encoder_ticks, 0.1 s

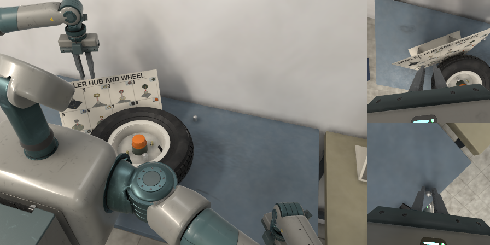R joints 92 115 -125 129 -113 65 -103, 211 -567 24, 0 0 -100, -84 -55 0, 24. L joints 105 44 -92 109 -77 95 -94, 560 218 323, 0 0 -100, 34 -94 0, 27. Torso joints 746. Base. Camera -279 -412 1086, 67 20 -72, 29 -96 1
3098,3354,620,3517,757,2789,870,24,3245,2544,1005,3290,1172,3126,978,27,746,0,0,2048

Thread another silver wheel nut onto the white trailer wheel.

3098,3353,620,3517,758,2789,871,0,3245,2544,1005,3290,1172,3126,978,27,746,0,0,2048
